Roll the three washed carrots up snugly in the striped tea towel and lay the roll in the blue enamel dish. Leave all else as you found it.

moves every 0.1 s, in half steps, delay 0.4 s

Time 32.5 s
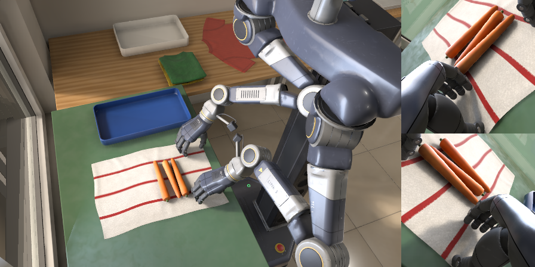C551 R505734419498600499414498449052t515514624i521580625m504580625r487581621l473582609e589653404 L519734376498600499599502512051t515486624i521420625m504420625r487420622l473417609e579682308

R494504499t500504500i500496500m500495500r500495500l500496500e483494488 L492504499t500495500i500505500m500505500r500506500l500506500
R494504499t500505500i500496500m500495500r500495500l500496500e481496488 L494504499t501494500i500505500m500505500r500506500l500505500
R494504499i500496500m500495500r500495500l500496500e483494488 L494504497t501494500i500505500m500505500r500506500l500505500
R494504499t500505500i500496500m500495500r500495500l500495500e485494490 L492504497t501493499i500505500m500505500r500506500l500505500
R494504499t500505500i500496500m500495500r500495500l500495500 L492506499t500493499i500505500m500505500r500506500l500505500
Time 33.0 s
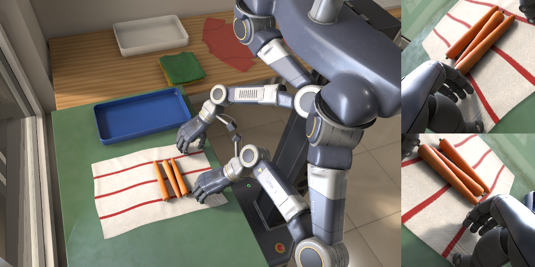C551 R505734419498600499414498449040t515517624i521572625m504572625r487573621l473576609e586651401 L518734376498600499599502512041t514484625i521428625m504428625r487428622l473427609e578682308

R494504499t500506500i500496500m500495500r500495500l500495500 L494504499t500493500i500505500m500505500r500506500l500505500
R494504499t501506500i500496500m500495500r500495500l500495500 L494504499i500505500m500505500r500506500l500505500
R492504499t501507500i500496500m500495500r500495500l500495500 L492504499t500495500i500505500m500505500r500506500l500505500
R492504499t501507500i500496500m500495500r500495500l500495500 L492504499t500493500i500505500m500505500r500506500l500505500
R492504499t500507500i500496500m500495500r500495500l500495500 L494504497t500492500i500505500m500505500r500506500l500505500
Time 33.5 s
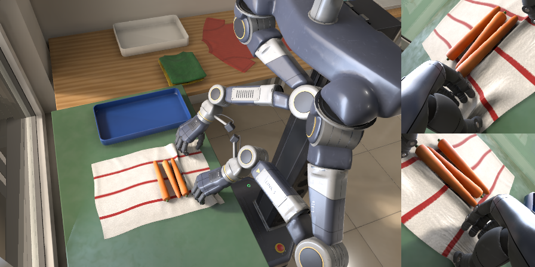C551 R503734418498600499414498449031t514519625i521566625m504564625r487565621l473569609e582649398 L517734376498600499599502512027t515478624i521436625m504436625r487437622l472435609e578682308

R494504499t500507500i500495500m500495500r500495500l500495500 L494504497t500493500i500505500m500505500r500506500l500505500
R494504499t500508500i500495500m500495500r500495500l500495500 L494504499t500492500i500505500m500505500r500506500l500505500
R494504499t500508499i500495500m500495500r500495500l500495500 L494506499t500492500i500506500m500505500r500506499l500505500
R494504499t500508499i500495500m500495500r500495500l500494500 L492506499t501492500i500506500m500505500l500505500
R492504499t500507500i500495500m500494500r501495500l500494500 L492506497t501492499i500506499m500506500l501504500
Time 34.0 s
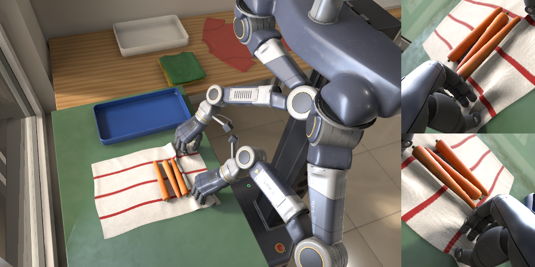C551 R502734418498600499414498449017t515526625i521560625m504556625r487557622l472561609e580649398 L515734375498600499599502512013t515471625i521443626m504443625r487447622l472443609e578682308

R492502499t500505500i500495500r501495500l500494500 L494504499t501491499i500505498
R494494499t500506500i500495499 L494496499t501488497i499506498m500502499
R494486499t500507500i500494499r500498500 L494488499t504470487i498516493m501507496
R492474499t500506500 L492476497t506456474i496525487m501512492
R490466497t500507499 L488466497t508452469i497529484m501514492
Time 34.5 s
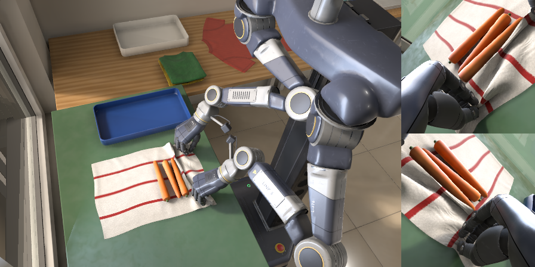C551 R500734417498600498414497449000t515536625i521553626m504548626r487550622l472552610e579650397 L514734374498600499599502512000t514464625i521450626m504451626r487453621l472450609e578682308

R483466496t500507499i499500500 L483464496
R479470496t502521492i498490496m501494497 L481470496
R486482500t501502499i499500500m501503499r500504500l500503500e491496495 L488482497
R496494500e502502500
hold
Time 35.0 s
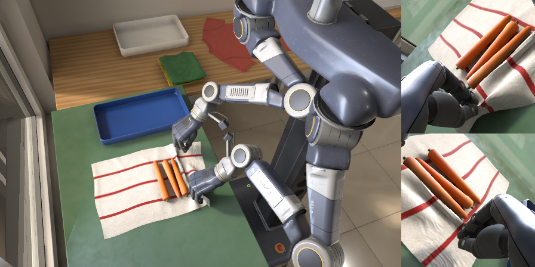C551 R497728416498600498414497449000t514540625i522550625m503547626r488547622l472549609e577646395 L511728373498600499599502512000t515461625i521449626m506451626r487453621l473451609e577682308

Rt502518493i499490496m500497498 L502498504
Rt502519493m500496498
Rt502513495i500493497m500497499
Rt501504499i500497499m500499500
Rt501501499i500498499
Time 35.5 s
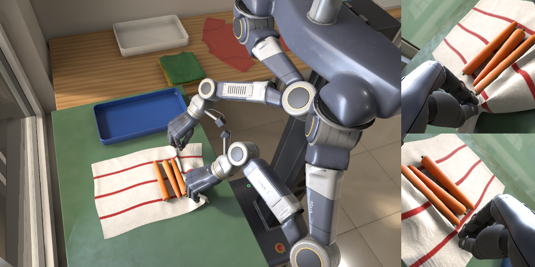C551 R495725415498600498414497449000t515541625i521552626m504550625r488551622l472552609e575644394 L509725372498600499599502512000t515460625i521449626m505451626r487453621l473451609e575682308

Ri500498499
hold
Rt501504498i500497499
R502500502i500498500m500500499l500501500
R508500503t500495501i500506501m500508501r499508501l498508501
R512502503500502500500t500480501i501519501m500519501r499519501l498518502
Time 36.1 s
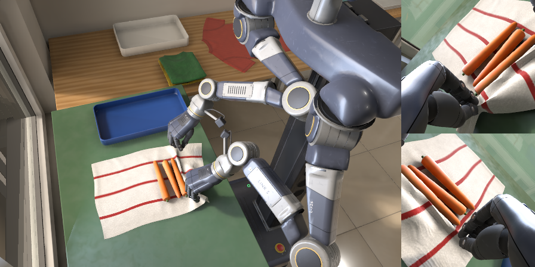C551 R495725415498600498414497449000t514542624i521552626m504550625r488551622l472552609e575644394 L509725373498600499599502512000t515460625i521449626m505451626r487453621l473451609e575682308

R514502502t500471501i500523500m500527501r500523500l500526500
R514502502498504500500i499519499r501522499l501519499
R512502503i499514498m500513499
R512504503500502502500l501506499
R512504503500502502500l501504499
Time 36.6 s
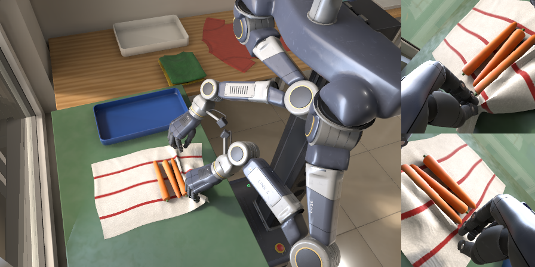C551 R497725415498600498414497450015t515532625i522562628m504562626r487563623l470565611e577644395 L509725373498600499599502512000t515460625i521449626m505451626r487453621l473451609e575682308

R514502502500504500500
R514502502
R512502503498502500500
R512502501498502502500
R514502502500502502500
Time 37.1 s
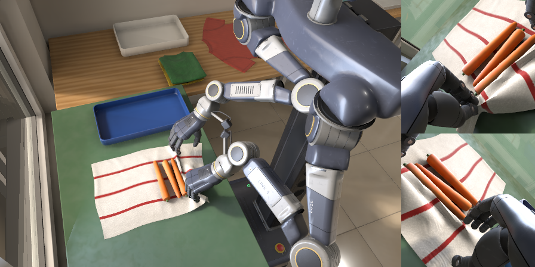C551 R500726415497600498412496452052t514513625i521580625m504580625r488581622l472582609e582643397 L509725373498600499599502512000t515460625i521449626m505451626r487453621l473451609e575682308

R514502502500502500500
R512504503500504500500
R508514501
R502524502
R500526502e490520499
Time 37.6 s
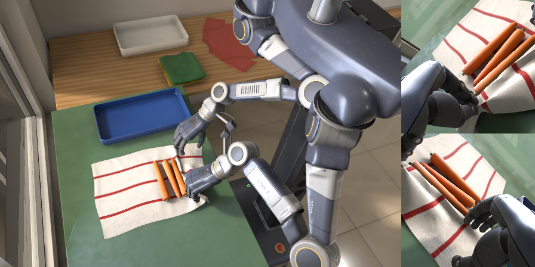C551 R503727415496600498411495454052t514513625i521580625m504580625r488581622l472583609e586641399 L509725373498600499599502512000t515460625i521449626m505451626r487453621l473451609e575682308

R502524502e487512495
R500518502
R500514502
R502508504
hold
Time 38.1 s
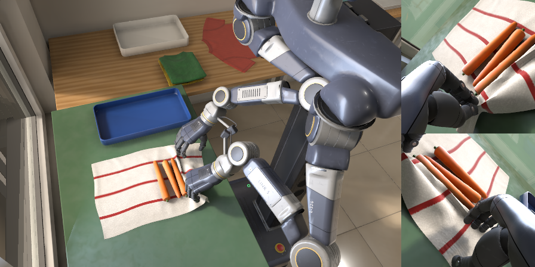C551 R505732415496600498411496456052t514513625i521580625m504580625r488581622l472583609e587644400 L509725373498600499599502512000t515460625i521449626m505451626r487453621l473451609e575682308

R500506502t501500500
R500506502
Rt500506500i500495500m500495500r500495500l500494500
R500506502t500505500
R498504500i500495500m500495500r500495500l500494500
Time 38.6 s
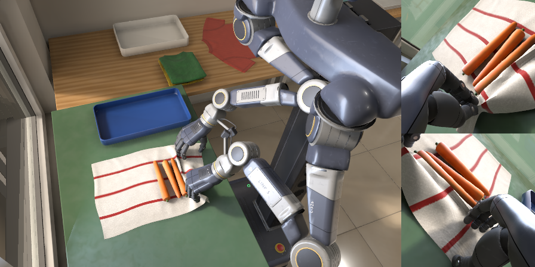C551 R505734415496600498410496456052t515514624i521580625m504580625r488581622l472583609e586645400 L509725372498600499599503512000t515460625i521449626m505451626r487453621l473451609e575682308

R496504500t500505500i500495500m500495500r500495500l500494500
R494506501i500495500m500495500r500495500l500494500
R494506501t501505500i500495500m500495500r500495500l500494500
R494504499i500494500m500495500r500495500l500495500
R492504499t500506500i500495500m500495500r500495500l500495500
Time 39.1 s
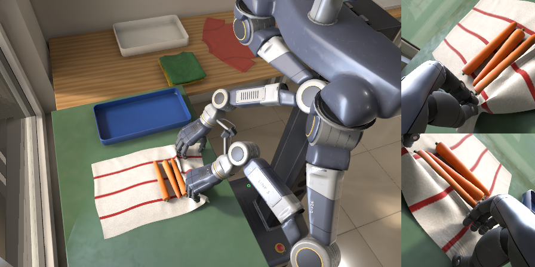C551 R504734415497600498410496456045t514515624i521575626m504575625r488576622l472576609e586645399 L509725373498600499599503512000t515460625i521449626m505451626r487453621l473451609e575683308

R492506499t500506500i500494500m500495500r500495500l501495500
R494506501t500506500i500494500m500495500r500495500l501495500
R494506501t500507500i500494500m500495500r500495500l500495500
R494506501t500507500i500494500m500495500r500495500l500496500
R494506501t500508500i500494500m500495500r500495500l500496500
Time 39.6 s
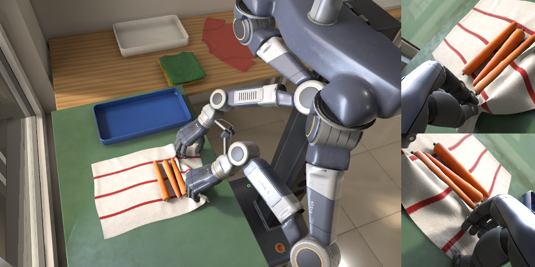C551 R503734415497600498410496456035t515517625i521567626m504567625r488568622l472567609e584645399 L509725372498600499599503512000t515460625i521449626m505451626r487453621l473451609e575683308

R492506501t501508500i500494500m500495500r500495500l500495500
R492506501t501509500i500494500m500495500r500495500
R494506499t500509499i500494499m500495500r500495500l500495500
R494506499t500510499i500493499m500495500r500495500l500495500
R494506499t501509499i500494499m500495500r500495500l500495500
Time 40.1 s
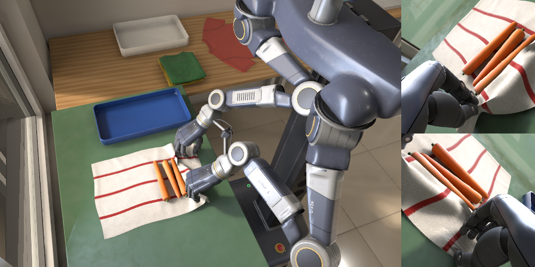C551 R501734414497600498410496456022t514521625i521557626m504559625r488560622l472560609e583646398 L509725373498600499599503512000t515460625i521449626m505451626r487453621l473451609e575683308

R494504501t501507500m500495500r500495500l500495500
R494504501t501506500m500495500r500495500l500496500
R494504501t500506500m500496500r500495500
Rt500507500
Rt500507500
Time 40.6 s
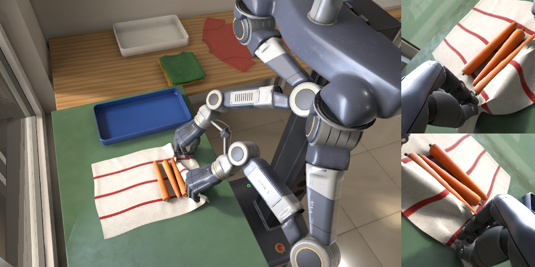C551 R500734414497600498410496456004t515531624i521548625m504551626r488552622l472553609e581646397 L509725373498600499599502512000t515460625i521449626m505451626r487453621l473451609e575683308

Rt500505499i500498499m500499499
Rt502523491i498488495m501494497
Rt505539479i497479489m501489493
Rt508547470i496474485m502486492
hold
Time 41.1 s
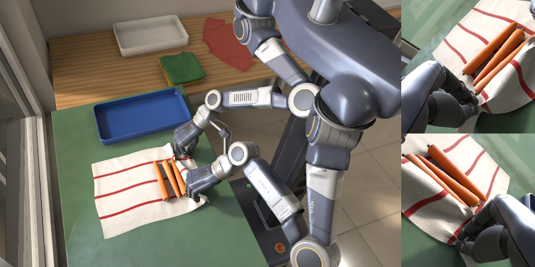C551 R499734414496600498410496456000t515536626i522548625m504547626r488547622l472549609e580647397 L509725372498600499599503512000t515460625i521449626m505451626r487453621l473451609e575683308

hold
hold
hold
Rt508543472
Rt508544472
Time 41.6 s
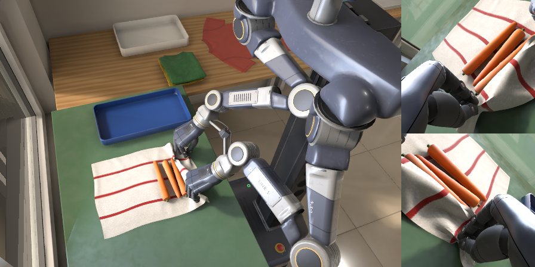C551 R498734414496600498410496456000t514540624i521548625m503547626r488547622l472549609e580647397 L509725372498600499599502512000t515460625i521449626m505451626r487453621l473451609e575683308

R500496502
R500488502
R496478504500496500500t508540473m501492494
R491472507500492498500t508536475
R487468510500492498500
R483464508500492498500m501490494
R489476507500494498500
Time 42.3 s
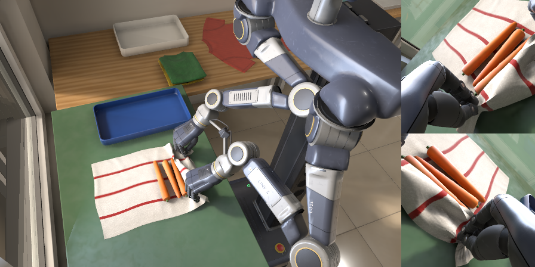C551 R498732414496600498411496455000t514548622i522548625m504543624r488547622l472549609e581646397 L509725373498600499599502512000t515460625i521449626m505451626r487453621l473451609e575683308

R496490504t501492503i499502501m499506502r500504500l501504500
R500498502
hold
Rt501506497i499493497m500503500l500501500
Rt502512494i499490496m500501500
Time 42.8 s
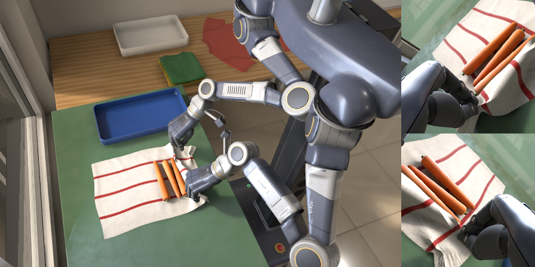C551 R495725415498600498414497449000t514548622i522548625m504544624r488547622l472549609e575644394 L508725373498600499599502512000t515460625i521449626m505451626r487453621l473451609e575683308

Rt501509495i499491496m499501500
Rt501503497i500495498m499503501
Rt500496500i500501500m499505502
Rt500495501
R504500504t499494501i500504501m498508503r500502500l499502500
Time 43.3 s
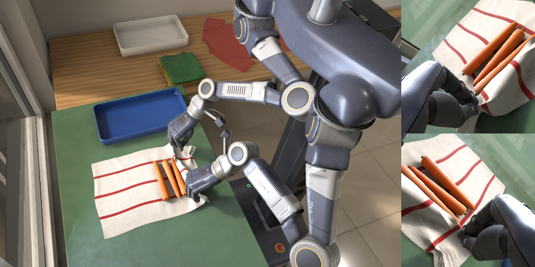C551 R495725415498600498414497449000t514547622i522550626m504546623r488550622l473553609e575644394 L509725373498600499599502512000t515460625i521449626m505451626r487453621l473451609e575683308

R508502503500502500500t499487502i502510503m498514504r499509500l499508501
R512504501500506502500t499479501i501520502m497521503r499517501l500514501
R514504500500506502500t500481501i502522501m499516501r499517500l500516500
R512504503500506500500i500514499m500513499r500512499
R512504503500506500500t501495501i499506499l500507499
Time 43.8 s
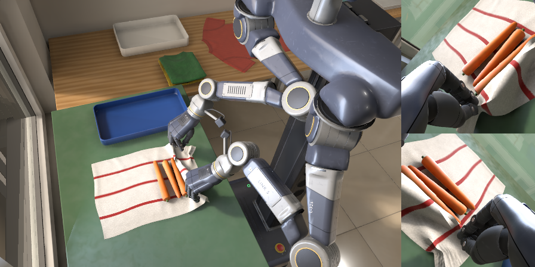C551 R495725415498600498414497450000t513542622i522550625m503550625r488552622l472554609e575644394 L509725373498600499599502512000t515460625i521449626m505451626r487453621l473451609e575683308

R512506501500506500500i498501499m502503499
R512504501500506500500t501501500m502500500
R510510501t501501500
R504520502
R500526502i499500500e496522502
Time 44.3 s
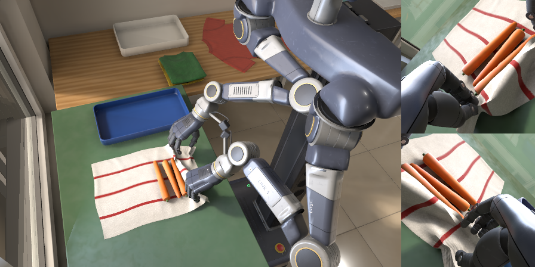C551 R498726415497600498411497455035t513521624i523572627m501571626r487571621l472572609e580642396 L509725373498600499599502512000t515460625i521449626m505451626r487453621l473451609e575683308

R500526502t501501501i499499500m501499500e496518500
R502524504
R502520504
R502512502
R502508502t500501500
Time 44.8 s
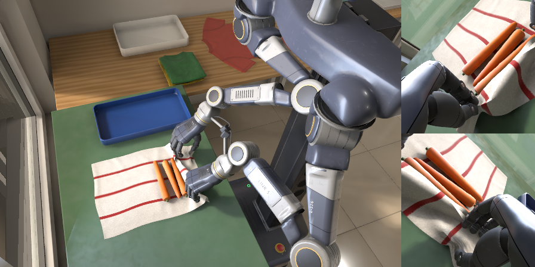C551 R500731415497600499410497456034t514522624i522571626m503571626r487571621l472573609e582644397 L509725373498600499599502512000t515460625i521449626m505451626r487453621l473451609e575682308

Ri500500499
hold
hold
R498508500t500504500i500496500m500494500r500496500l500495500
hold
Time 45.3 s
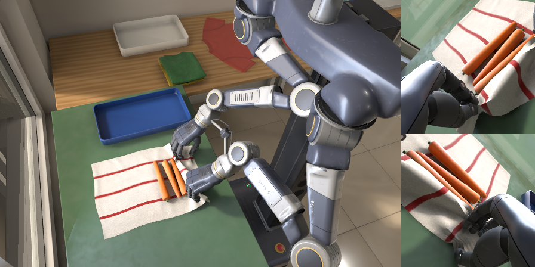C551 R500734415497600499410497456032t515524624i521570626m504570626r487571621l472573609e581647397 L509725373498600499599503512000t515460625i521449626m505451626r487453621l473451609e575682308

R498508500498500500500t501500500m500494499r500496500l501495500
R496508498i500496500m500494500r500496500l501495500
R494508499i500496500m500495500r500496500l500495500
R494508499t500501500i500496500m500495500r500496500l500495500
R496508498t500501500i500496500m500494500r500496500l500495500
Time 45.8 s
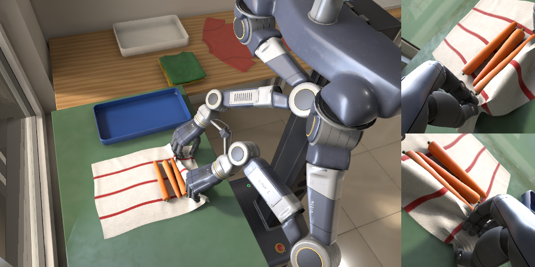C551 R500734415498600499410498457028t515523624i521567625m504565626r487567621l472569609e581646397 L509725373498600499599503512000t515460625i521449626m505451626r487453621l473451609e575682308

R496508496i500496500m500495500r500496500l500495500
R494508497i500495500m500495500r500496500l500495500
R494508499i500495500m500494500r500496500l500495500
R494508499i500495500m500495500r500496500l500495500
R494508499i500495500m500495500r500495500l500495500
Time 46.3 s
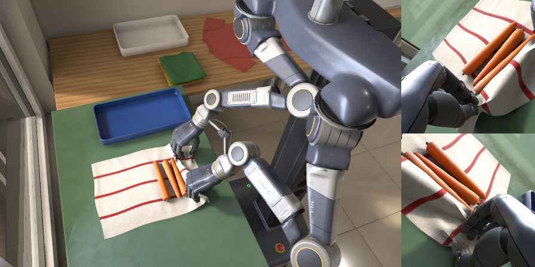C551 R499734414499600499410498457025t515519624i521561625m504557626r487562621l472561609e579646396 L509725373498600499599503512000t515460625i521449626m505451626r487453621l473451609e575682308

R496508498i500495500m500495500r500495500l500495500
R496508498i500495500r501495500l500495500
Ri500495499r501495500
Rt500508500i500498500r500494500
Rt502527495i499491496m500496497
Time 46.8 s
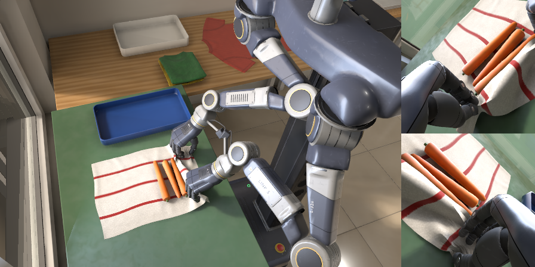C551 R497734414499600499410498457020t515517625i521554626m504549626r487555621l472553609e578646396 L509725373498600499599503512000t515460625i521449626m505451626r487453621l473451609e575682308

Rt504544485i498483491m501491494
Rt507551475i497476486m501488492
Rt506542478m502490494
Rt506542477i497478487
Rt506542477i497477487
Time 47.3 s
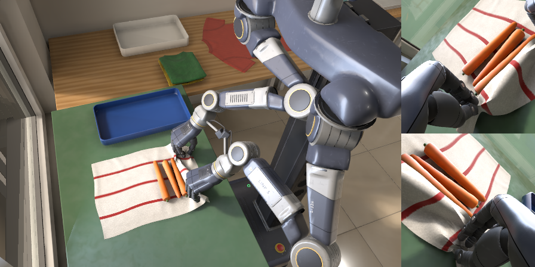C551 R497734414499600499410498457000t515529623i521545624m504544624r487547622l472549609e577646395 L509725373498600499599503512000t515460625i521449626m505451626r487453621l473451609e575682308

Rt506543476
hold
Rt506544476i497477486
hold
R502504502
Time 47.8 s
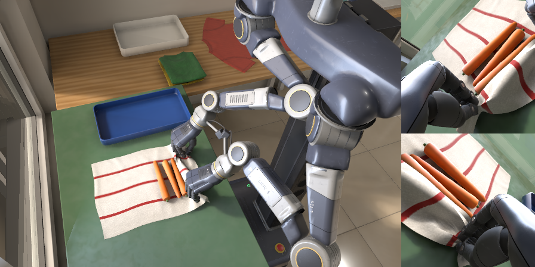C551 R497734414498600498410497457000t515533623i521546624m504543624r487547621l472549609e578647396 L509725373498600499599503512000t515460625i521449626m505451626r487453621l473451609e575682308

R504502504
R507502505t506543475
R509500505
R509500505
hold
R502500504
hold
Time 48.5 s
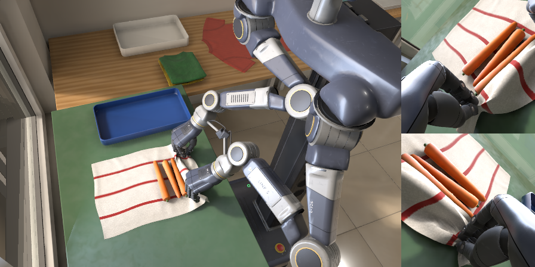C551 R497734414498600498410497457000t515534623i521547624m504544624r487547621l472549609e579647396 L508725372498600499599502512000t515460625i521449626m505451626r487453621l473451609e575682308

hold
R500492502
R500484502
R496478502500496500500
R492472505500490500500
R489466505500488500500m502491494e479490488
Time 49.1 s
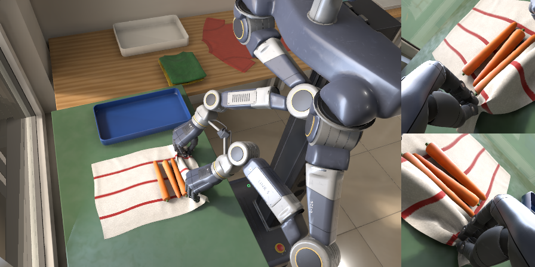C551 R498734414498600498410497457000t516534623i521547624m504544624r487547621l472549609e580647397 L509725373498600499599502512000t515460625i521449626m505451626r487453621l473451609e575682308

R487466506500490500500
R492480505
R498494502
hold
hold
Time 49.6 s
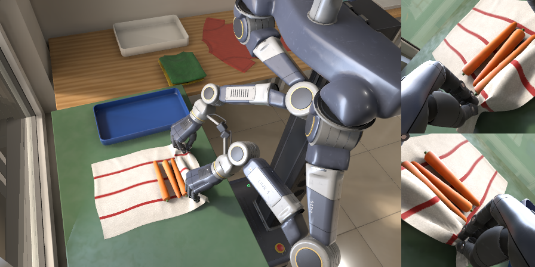C551 R496727415498600499413497451000t516534623i521547624m504543624r487547621l472549609e577644395 L509725373498600499599502512000t515460625i521449626m505451626r487453621l473451609e575682308

hold
Le513510509
Le526522517
Le531526523
R492496501 L492498499e518522520
R479492496 L479494494e508518519
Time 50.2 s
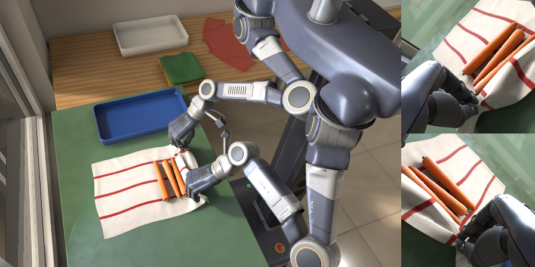C551 R495725415498600498414497450000t516534623i521547624m504543624r487547621l472549609e575643394 L509725373498600499599502512000t515460625i521449626m505451626r487453621l473451609e575682308

R467492490 L469492491e500516518
R458494487 L460492488e487512513
R456496487 L456494487
R456496487 L456496487
R456498487 L456498487
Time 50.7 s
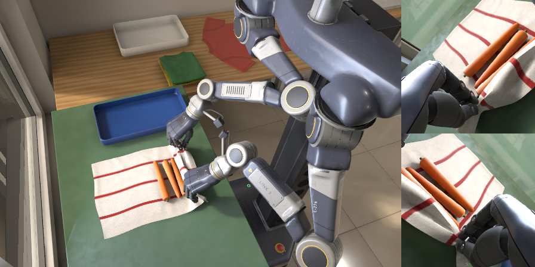C551 R493724414498600498414497449000t516534623i521547624m504543624r487547621l472549609e573643393 L506724372498600499599502512000t515460625i521449626m505451626r487453621l473451609e581688313

R456500487 L456500487
R454502487e457500493 L456502487
R454504487e453500495 L456504487
R456508487e459504496 L458508487
R460516486e466508498 L460514488
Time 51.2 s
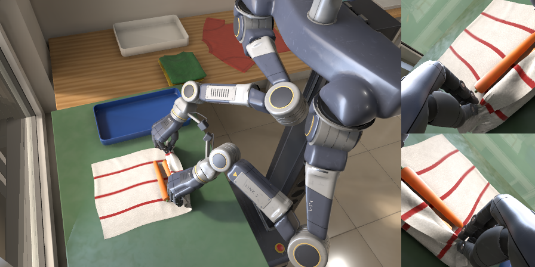C551 R480723410498600498414498449000t516534623i521547624m504543624r487547621l472549609e562643390 L494723368498600499599502512000t515460625i521449626m505451626r487453621l473451609e575690316

R464524488 L467524490
R471532491 L473532493m500515491
R481532496 L481532496
R490526499 L488526497
R494516501t505537481i497480489m501495496r500503500l500502500 L494516499t506460476i497524487m501510493r500497501l499498500
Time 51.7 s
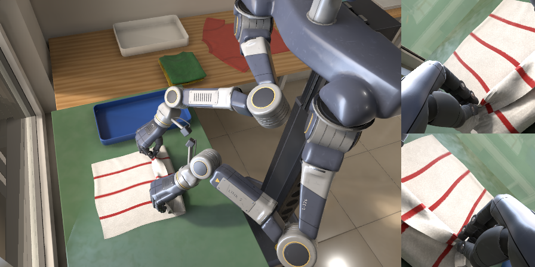C551 R468726405498600498414498449000t516534623i521547624m504543624r487547621l472549609e551644389 L482726363498600499599502512000t515460625i521449626m505451626r487453621l473451609e568689316

R496504500t502519493i499499498m500507499r500509501l500507500 L498506500t503482491i499504497m500498497r500491501l499494500
R496500500t499500500i500515502m500512500r499515500l499516501 L498500500t501505499i500491499m500487499r499485500l499484500
R496498498t499494501i500514500m500517501r500511500l500513500 L496500500t500512501i500485501m499486500r500488500l500487500
Rt500489502i500515499m501518502r501509500 L496498500t500515501i499488499m499487500r501491500
R498496502t500492502i500508500m500510502r501505500l501505499 L498494502t500510501i499493500m500494501r501495500l501495500
